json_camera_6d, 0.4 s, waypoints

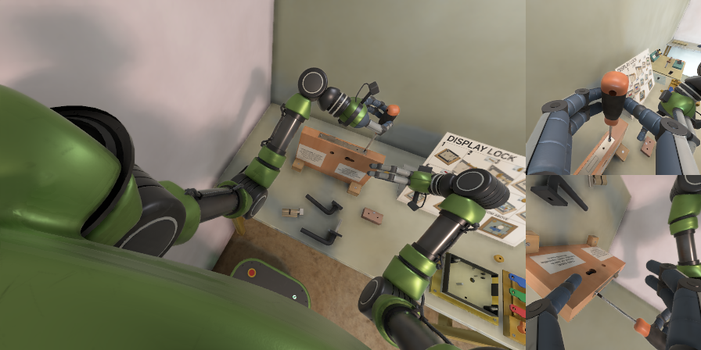R 357 -5 677, -78 -22 59, -56 -17 -81, 90, tips 0 -54 145, 12 53 147, -12 53 146. L 344 -161 608, 93 4 37, 15 87 -46, 25, tips 0 21 144, 12 -21 146, -12 -21 146. Base. Camera 824, 0 -48 -88
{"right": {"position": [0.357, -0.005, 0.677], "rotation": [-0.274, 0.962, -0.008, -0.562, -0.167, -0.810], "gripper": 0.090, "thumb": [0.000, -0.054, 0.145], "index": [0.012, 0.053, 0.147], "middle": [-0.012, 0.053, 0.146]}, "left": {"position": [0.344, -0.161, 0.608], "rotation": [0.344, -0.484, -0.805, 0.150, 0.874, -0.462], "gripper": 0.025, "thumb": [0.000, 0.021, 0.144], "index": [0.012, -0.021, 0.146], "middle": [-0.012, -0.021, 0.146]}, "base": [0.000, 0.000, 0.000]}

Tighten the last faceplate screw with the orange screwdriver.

{"right": {"position": [0.357, -0.004, 0.676], "rotation": [-0.273, 0.962, -0.013, -0.571, -0.173, -0.803], "gripper": 0.089, "thumb": [0.000, -0.055, 0.145], "index": [0.012, 0.053, 0.147], "middle": [-0.012, 0.053, 0.146]}, "left": {"position": [0.346, -0.157, 0.601], "rotation": [0.270, -0.644, -0.716, 0.675, 0.657, -0.337], "gripper": 0.011, "thumb": [0.000, -0.007, 0.130], "index": [0.012, 0.004, 0.134], "middle": [-0.012, 0.003, 0.136]}, "base": [0.000, 0.000, 0.000]}
